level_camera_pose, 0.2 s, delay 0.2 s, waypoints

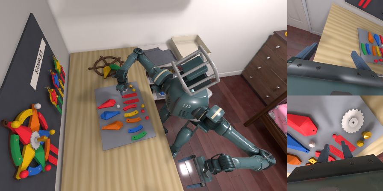R -115 995 759, 2 100 0, 38 0 93, 38. L 254 864 146, -76 64 -10, -23 -12 96, 110. Base. Camera 1077, 4 81 59, 100 -5 0
R471749440502600500538500593038 L564716286424564490477488596110 B500500500

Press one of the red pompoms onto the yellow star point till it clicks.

R481749416501600500534500594038 L564716286424565491477487596110
